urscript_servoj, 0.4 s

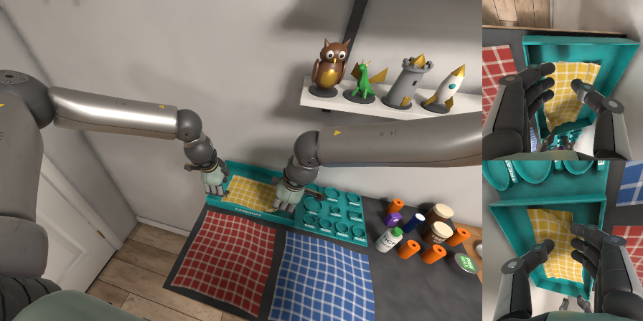R joints 106 7 -123 95 -52 -4 -1, 573 19 77, 30 10 -95, -95 3 -30, 23, tips 0 -21 145, 23 19 147, 0 19 147, -23 19 147. L joints 105 49 -122 110 -53 -10 -31, 564 236 76, 30 -10 -95, 95 3 30, 24, tips 0 22 145, 23 -20 147, 0 -20 147, -23 -20 146. Torso joints 789. Base. Camera 134 27 650, 69 22 -69, 31 -95 0
servoj([1.8480, 0.1137, -2.1393, 1.6665, -0.9030, -0.0784, -0.0156]) # right
rq_move(208) # right
set_thumb([0.000, -0.021, 0.145]) # right
set_index([0.023, 0.019, 0.147]) # right
set_middle([0.000, 0.019, 0.147]) # right
set_ring([-0.023, 0.019, 0.147]) # right
servoj([1.8310, 0.8485, -2.1284, 1.9249, -0.9273, -0.1703, -0.5415]) # left
rq_move(207) # left
set_thumb([0.000, 0.022, 0.145]) # left
set_index([0.023, -0.020, 0.147]) # left
set_middle([0.000, -0.020, 0.147]) # left
set_ring([-0.023, -0.020, 0.146]) # left
set_torso([0.789])
set_base([0.000, 0.000, 0.0000])

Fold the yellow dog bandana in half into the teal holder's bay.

servoj([1.9004, 0.1324, -2.1040, 1.7639, -0.9597, -0.0827, 0.0493]) # right
set_thumb([0.000, -0.021, 0.146]) # right
set_index([0.023, 0.020, 0.147]) # right
set_middle([0.000, 0.020, 0.146]) # right
servoj([1.8842, 0.8681, -2.1111, 2.0182, -1.0043, -0.1885, -0.4742]) # left
rq_move(208) # left
set_thumb([0.000, 0.021, 0.145]) # left
set_base([0.000, 0.000, -0.0002])
